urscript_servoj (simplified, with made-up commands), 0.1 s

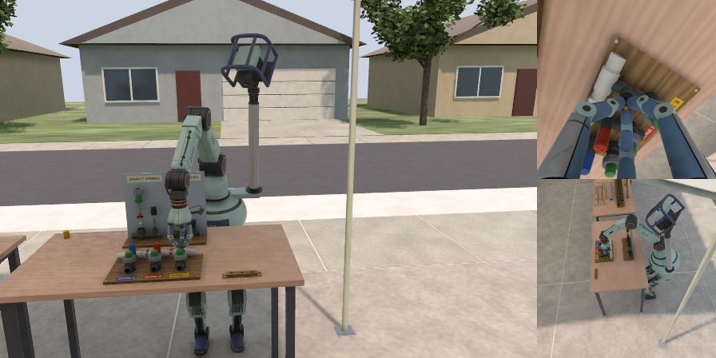R joints 11 31 90 3 49 -13, 512 -109 82, 0 0 -100, 100 -1 0, 5, tips 0 -11 146, 8 5 146, -9 5 146. Torso joints 160. Base. Camera 2027 84 685, -97 9 -23, 10 100 -1
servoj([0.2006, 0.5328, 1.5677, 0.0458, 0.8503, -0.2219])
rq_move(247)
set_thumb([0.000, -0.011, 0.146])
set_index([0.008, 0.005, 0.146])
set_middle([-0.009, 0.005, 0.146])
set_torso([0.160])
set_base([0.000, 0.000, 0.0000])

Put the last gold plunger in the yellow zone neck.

servoj([0.2006, 0.5340, 1.5675, 0.0458, 0.8496, -0.2219])
set_thumb([0.000, -0.012, 0.146])
set_index([0.009, 0.005, 0.146])
set_middle([-0.009, 0.006, 0.146])
